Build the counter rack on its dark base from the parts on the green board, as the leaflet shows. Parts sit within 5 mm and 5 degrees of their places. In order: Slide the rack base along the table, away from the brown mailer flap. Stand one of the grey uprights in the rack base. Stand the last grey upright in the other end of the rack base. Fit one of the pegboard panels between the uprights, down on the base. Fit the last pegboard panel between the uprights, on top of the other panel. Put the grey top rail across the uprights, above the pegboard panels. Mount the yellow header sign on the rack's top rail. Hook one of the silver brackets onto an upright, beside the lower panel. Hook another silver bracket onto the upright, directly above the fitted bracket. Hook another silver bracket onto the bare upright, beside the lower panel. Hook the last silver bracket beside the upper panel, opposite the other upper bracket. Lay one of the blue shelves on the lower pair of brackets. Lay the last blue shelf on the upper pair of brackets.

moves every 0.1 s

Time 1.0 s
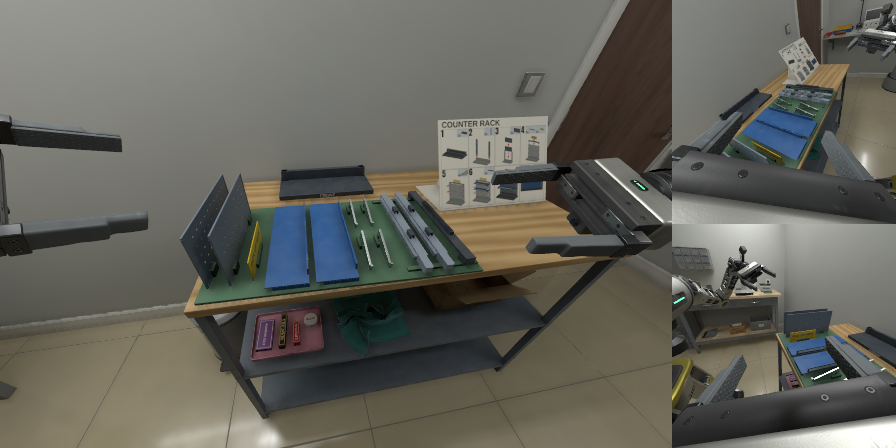C537 R556537313402516513509477597110e611578254 L443525308566532568555542428110e376557228 E487537

hold
R500497500 L500497500
R500491500e500491500 L500491500e500491500
R500483500e500482500 L500483500e500483499
R500477500e501477501 L500477500e500477501
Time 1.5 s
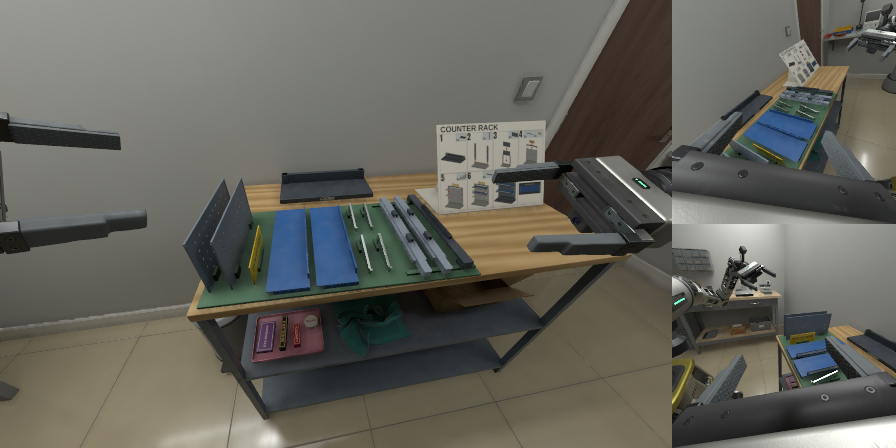C537 R556537313402516513509477597110e611578254 L443524308566531568555542428110e375556228 E487537

R500475500e502477502 L500475500e499477503
R500478500e500480501 L500478500e500479501
R500479500e500480500 L500479500e500480500
R500480500e500480500 L500480500e500480500
R500484500e499482498 L500484500e500482498
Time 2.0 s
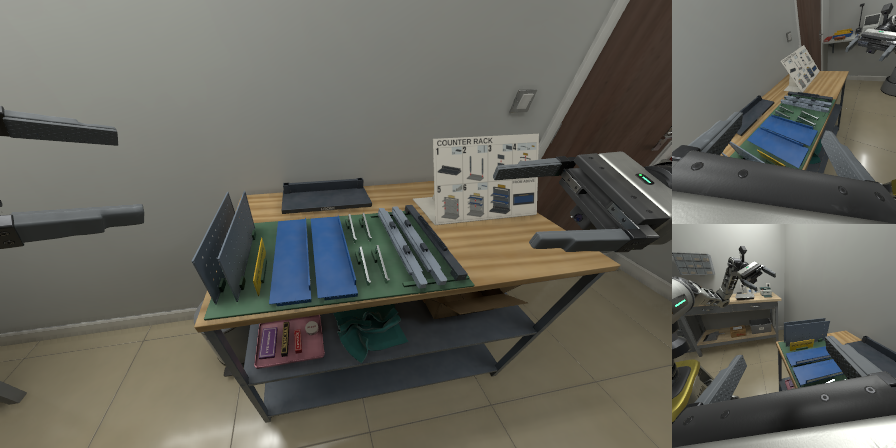C537 R556535313402516513509477597110e612578255 L443523308566532568555542428110e375557229 E487537

R500491500e497488497 L500491500e501488495
hold
hold
hold
hold
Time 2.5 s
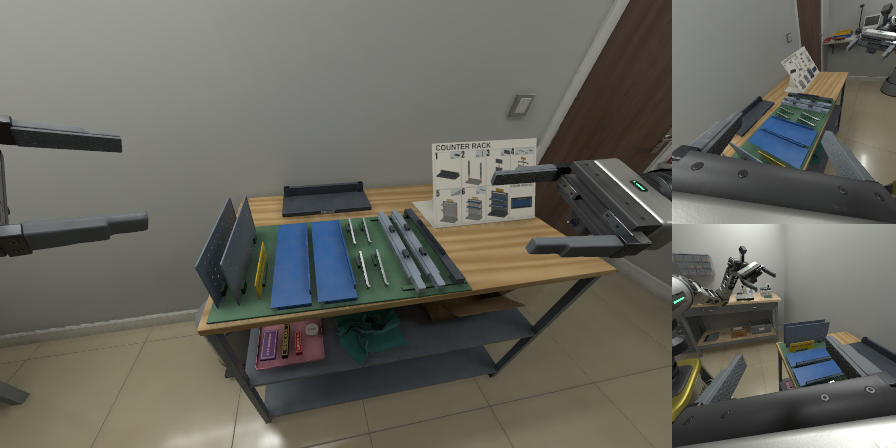C537 R556537313402516513509477597110e611578254 L443525308566532568555542428110e376557228 E487537

R502500501500501500460 L499502500500499500460
R510505506498505499460 L490511499497496499460
R520510513496510499460 L480522497495493498460e501508474
R530515519495515498460 L472532496493490498460e509525474
R537519524494519498460 L465540495491487497466e516534473
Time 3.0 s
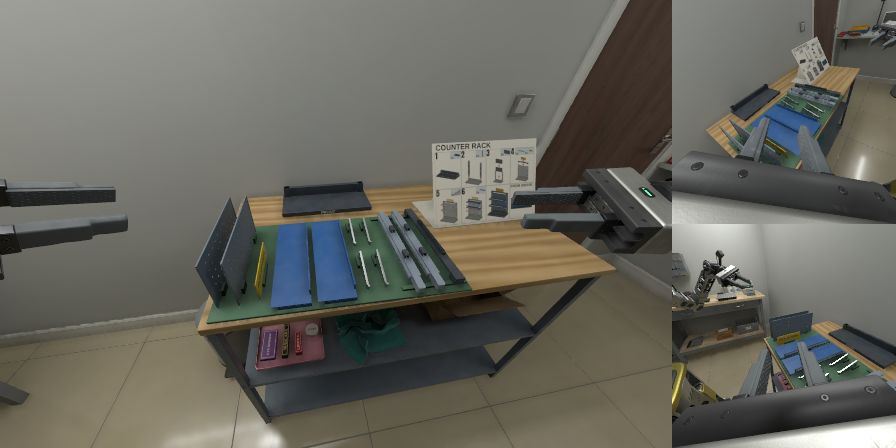C537 R566542320406520529526482595027e611579251 L433536307558536573565534432035e377562219 E487537

R542522527493521498462 L461546494489485496500e519533468
R546524528492523498500 L458549493488484497500e518525464
R548525529492525498500 L457550492488484497500e519519465
R548525529493525498500 L458550491488484497500e520518468
R547525528493525498500 L458550491488483497500e520516473
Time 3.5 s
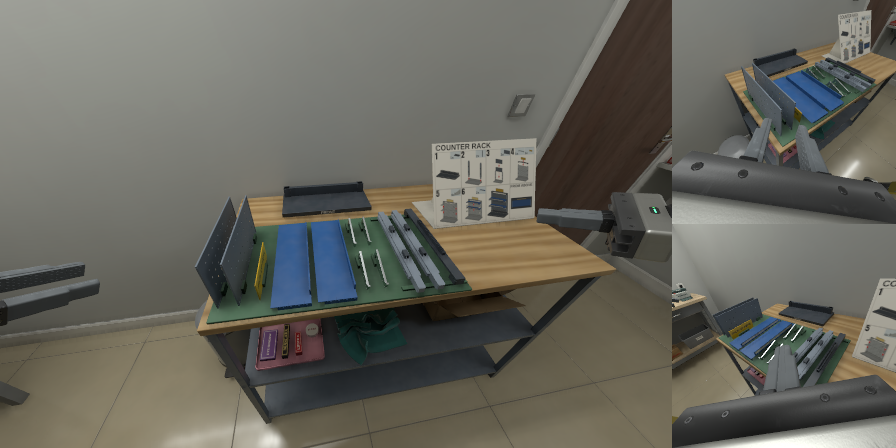C537 R588554334425528560561492579000e610580245 L413560303540547578583518447035e388576201 E487537

R547525527493524498500 L458551490488483497500e519512476
R542523523494522499500 L459551489488484497500
R534519519496518499500 L459549488489485497500
R524514513497513499500 L463544489490486498500
R516509509498509499500 L469539490491488498500
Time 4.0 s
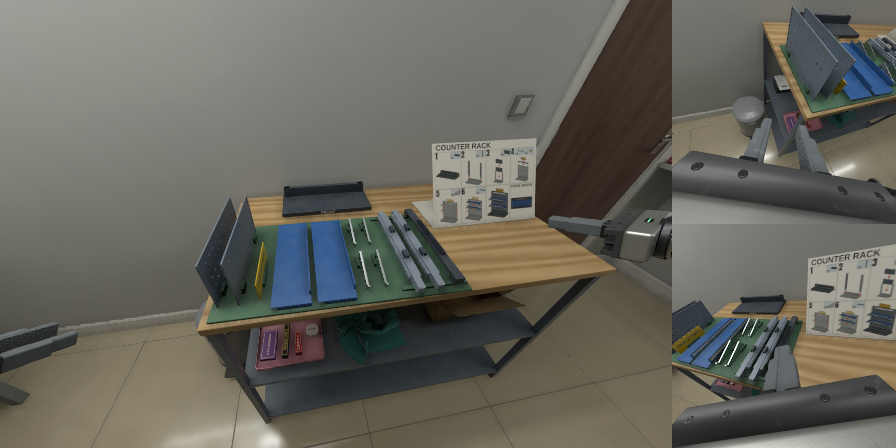C537 R610566345452536580585498552000e611579243 L389588296519563576596503473035e397581190 E487537

R509504505499505500500 L478528492493491499500
L485518495495494499500
R500500500 L492509498
hold
hold
hold
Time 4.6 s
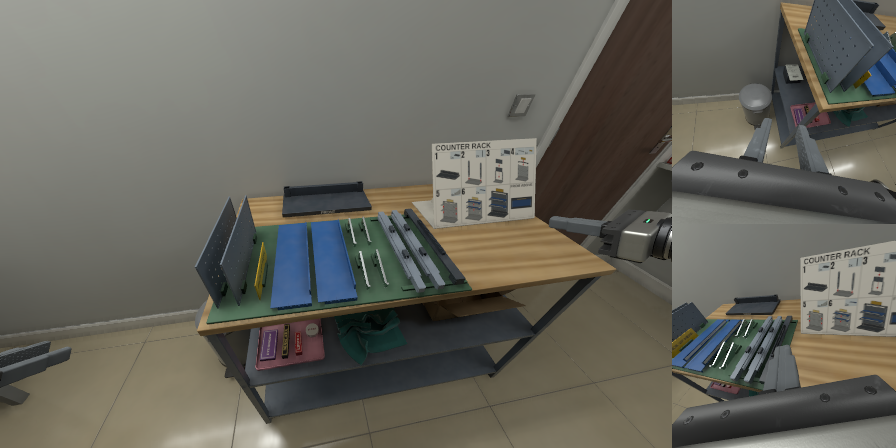C537 R611567346455537581587498549000e611579243 L384596294515567573598500480035e398581189 E487537

hold
hold
B507500496
B520500489
B536499480
B548499474
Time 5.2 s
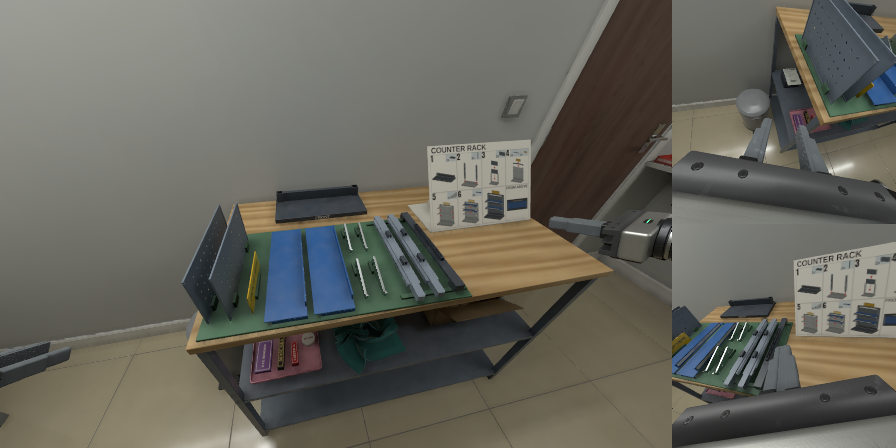C537 R611566346455536581587498549000e611579243 L384595294515566573598500480035e398581190 E487537

R501501501 L501501502 B554499471
B552499472
B545499476
L500499499 B532499482
R499499499 L500499498 B516499491
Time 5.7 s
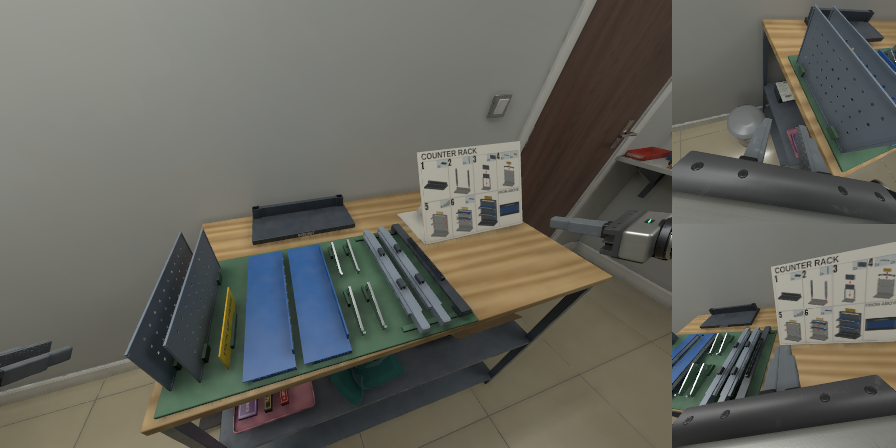C537 R611567346455537581587498549000e611579241 L384596294515567573598500480035e398581187 E487537

B503500502
R500499498 B498500513
B498500524
L499501500 B499500535
R499500501 B500500545
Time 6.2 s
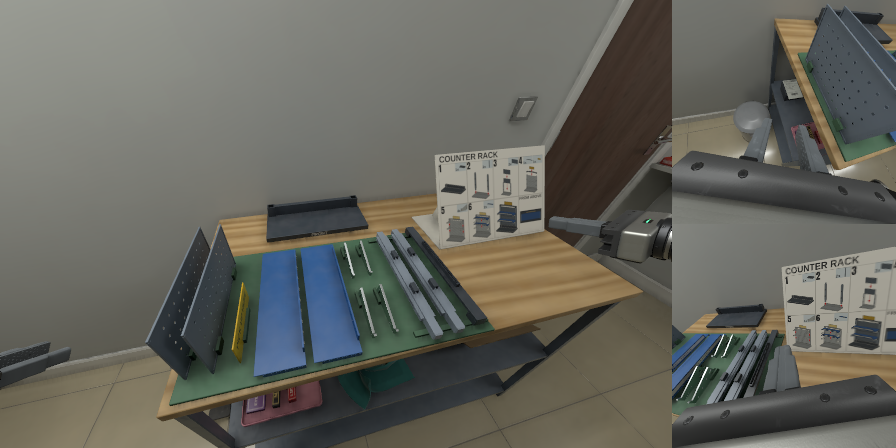C537 R611567346455537581587498549000e610579242 L384596294515567573598500480035e398581189 E487537

L499500499 B501500554
R499500501 B501500562
B500500568
L500500499 B500500573
R500499500 L500500499500499500500 B500500576
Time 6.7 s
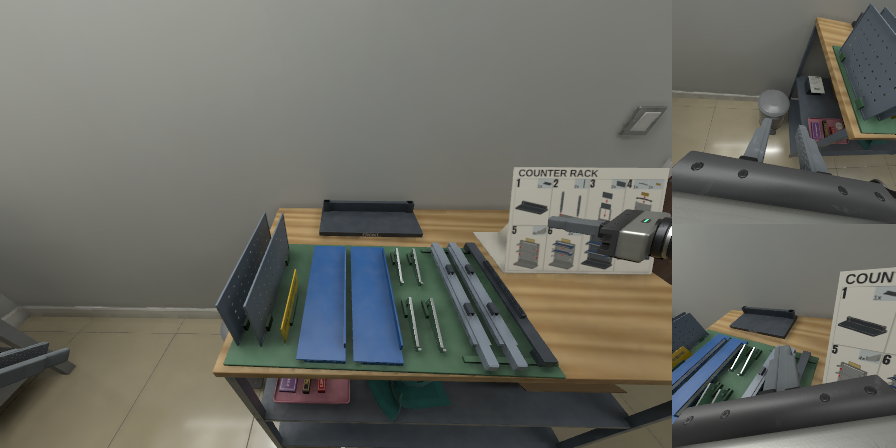C537 R611567347455537581587498549000e611579243 L384595293515567573598500480035e398581189 E487537

B500500578
L500500500 B500500577
B500500575
B500500572
B500500567
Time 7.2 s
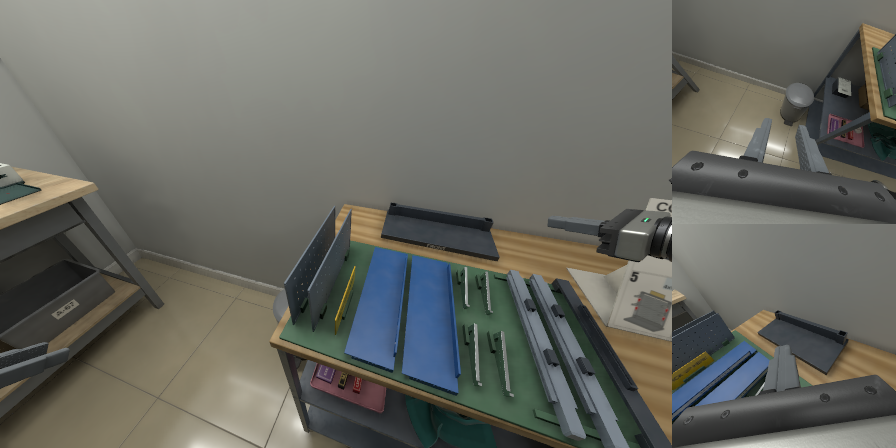C537 R611567347455537581587498549000e611579240 L384595293514567573598500481035e398581191 E487537

B500500560
B500500552
L500500501 B500500543
R501500499 B500500532
L501500501 B500500521
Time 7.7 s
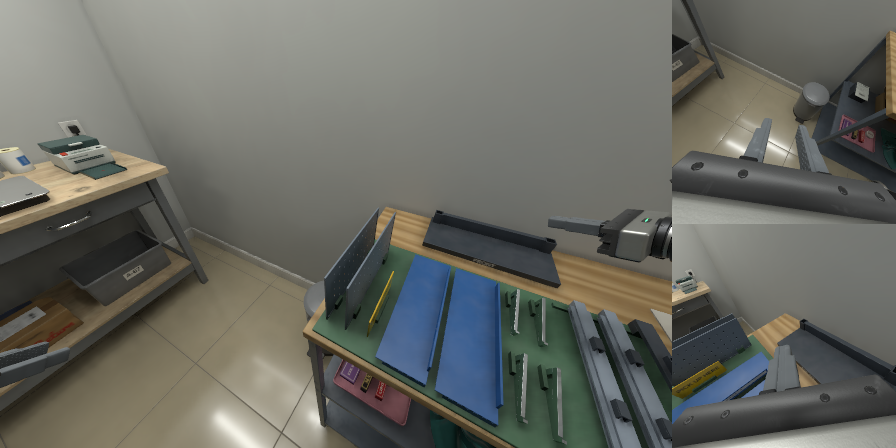C537 R611566347455537581587498549000e611579243 L384596294514567573598500481035e398581189 E487537

B500500510
R501501499 L501500501500501500500
hold
hold
hold
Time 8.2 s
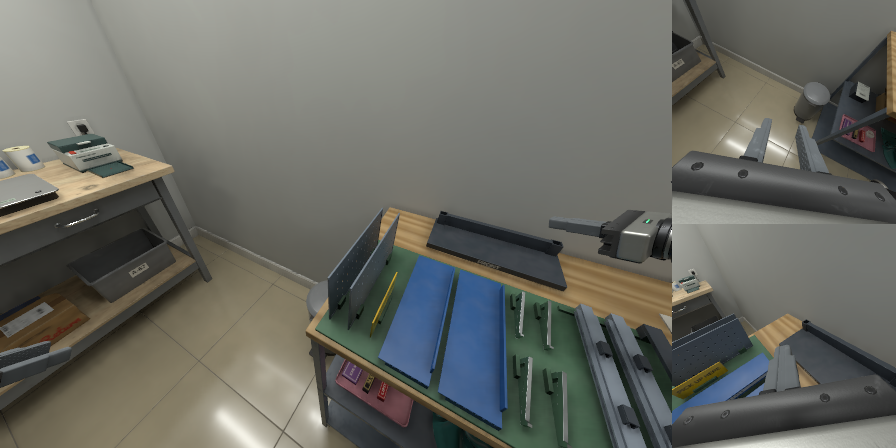C537 R611567346455537581587498549000e611579242 L384596294515567573598500480035e398581189 E487537

R511505504498505500500
R524511509495511500500
R536518514492517500500
R544523517491522500500
R549526518491524500500
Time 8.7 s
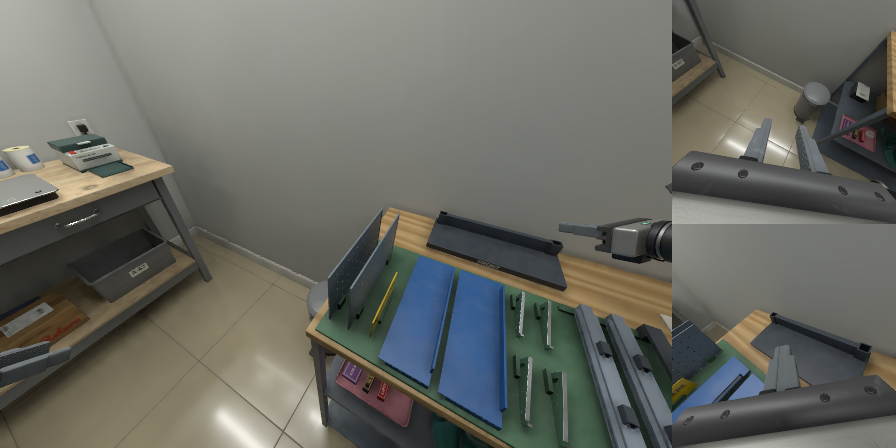C537 R628576353478547586597503523000e613576244 L384596294515567573598500480035e398581189 E487537

R551527518491525500500
R551528517491526499500
R550529516492527499500
R548529516493527500500
R546528515493526500500
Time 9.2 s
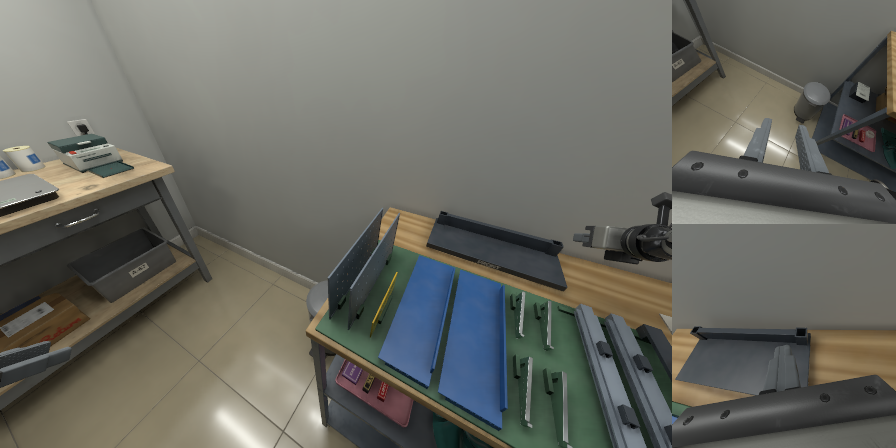C537 R652590361515559579598503479000e617570252 L384596294515567573598500480035e398581189 E487537

R540525512494522500500e499494528
R532520509496518499500
R522514506498513499500
R514508504499509500500
R506504502
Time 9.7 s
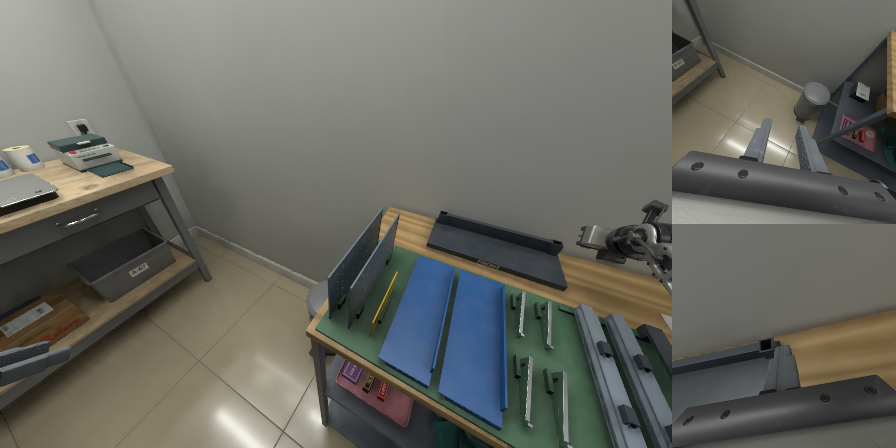C537 R668599366537564567587500451000e615568264 L384595294515567573598500480035e398581189 E487537

R501501501499501500500
hold
R500500500
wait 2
R502510506
R505521512
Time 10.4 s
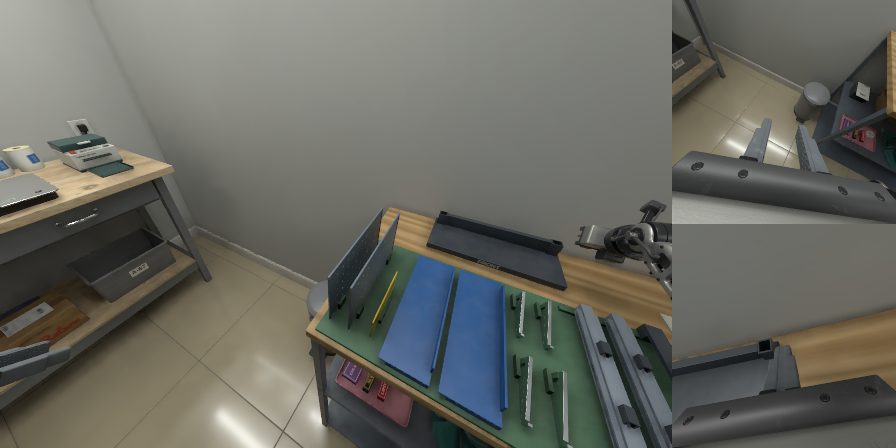C537 R669601367538564566587500451000e615568267 L384595294515567573598500480035e398581189 E487537

R506528515501500500500
R506529515
R505525513
R501518511
R496509508
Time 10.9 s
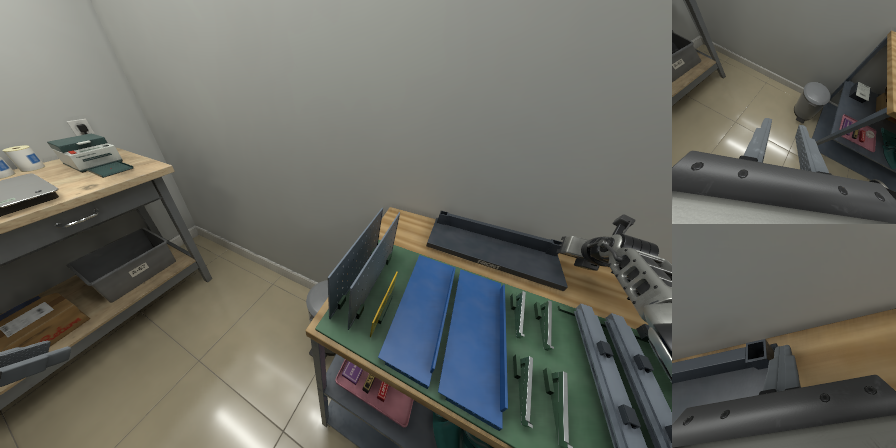C537 R671614374538564567587500451000e608568280 L384595294515567573598500480035e398581189 E487537

R491503506
R484500506
R476500507500500500500
R465500510
R456501515 L497502500
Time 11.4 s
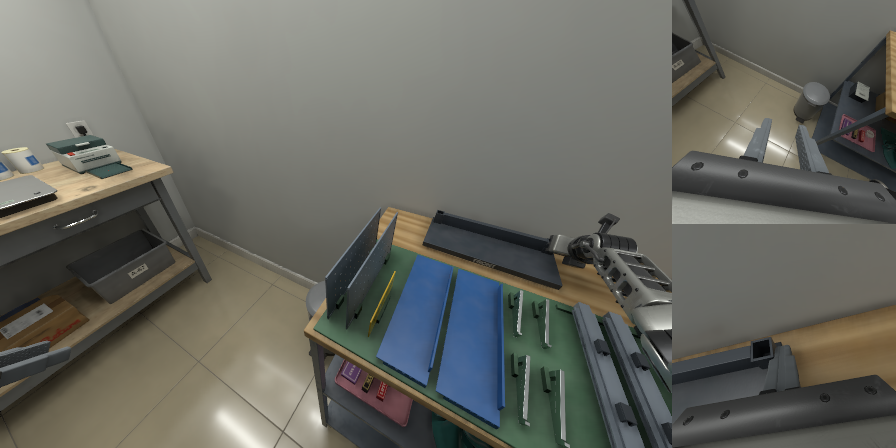C537 R666615376540564566586499449000e607570278 L383595294515567573598500480035e397581189 E487537

R451501518
R453501518e487515500 L497502500
R454501516e486515501
R453501515
R453501516 L499502501
